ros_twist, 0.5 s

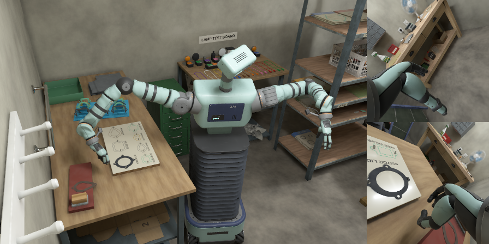R 272 -643 64, -1 2 -100, 75 66 1, 13, tips 14 21 90, 15 57 92, 5 36 62. L 322 458 178, 0 0 -100, -100 0 0, 81, tips 13 10 103, 18 -89 104, 3 -89 105. Base. Camera 1547 -346 1126, -84 7 -54, 8 100 1

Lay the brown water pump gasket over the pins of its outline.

right_twist: {linear: {x: 0.063, y: -0.058, z: -0.005}, angular: {x: 0.00, y: 0.00, z: -0.68}}
right_gripper: {position: 0.014}
right_thumb: {thumb_x: 0.000, thumb_y: 0.000, thumb_z: 0.000}
right_index: {index_x: 0.000, index_y: 0.000, index_z: 0.000}
right_middle: {middle_x: 0.000, middle_y: 0.000, middle_z: 0.000}
left_twist: {linear: {x: 0.000, y: 0.000, z: 0.000}, angular: {x: 0.00, y: 0.00, z: 0.00}}
left_gripper: {position: 0.081}
left_thumb: {thumb_x: 0.000, thumb_y: 0.000, thumb_z: 0.000}
left_index: {index_x: 0.000, index_y: 0.000, index_z: 0.000}
left_middle: {middle_x: 0.000, middle_y: 0.000, middle_z: 0.000}
cmd_vel: {linear: {x: 0.000, y: 0.000}, angular: {z: 0.000}}
